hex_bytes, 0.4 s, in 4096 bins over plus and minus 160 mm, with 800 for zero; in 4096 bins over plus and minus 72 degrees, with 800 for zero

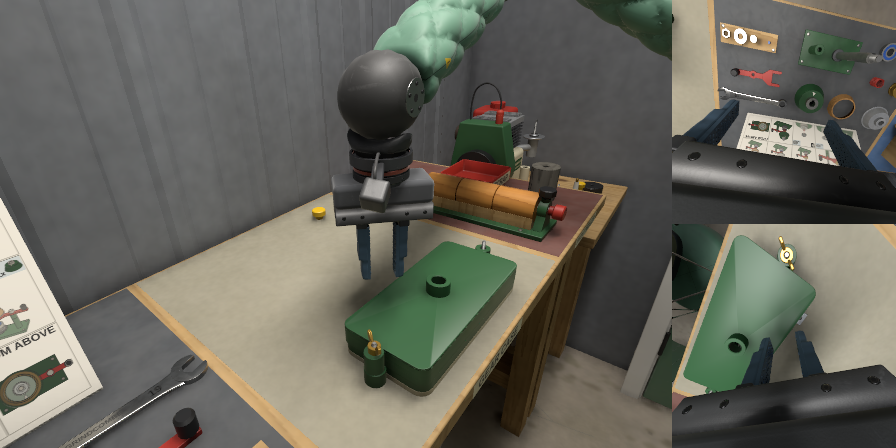R 40 270 410, -1 100 -1, -100 -1 -6, 30. L -270 91 143, 0 100 0, -71 0 -70, 110. Camera 366, -3 45 89, 100 7 0

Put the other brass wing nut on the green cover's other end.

3616A17C68027FA635B99800807803800800801000
